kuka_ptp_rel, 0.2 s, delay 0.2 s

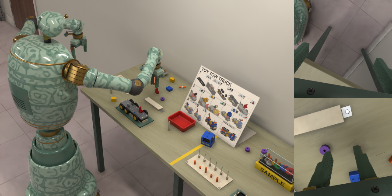R joints 68 38 -45 74 107 -132 83, 582 -332 102, -1 0 -100, 21 98 0, 36. L joints 97 52 -90 109 123 -108 13, 479 243 151, 0 0 -100, 98 19 0, 110. Torso joints 277. Base. Camera -928 -1592 1410, 61 54 -58, 66 -75 0

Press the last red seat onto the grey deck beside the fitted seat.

R: PTP_REL {A1 1.97, A2 -4.04, A3 -0.16, A4 -8.53, A5 -5.21, A6 4.91, A7 -6.15}
L: PTP_REL {A1 0.02, A2 -0.04, A3 -0.02, A4 0.01, A5 0.01, A6 -0.01, A7 0.05}
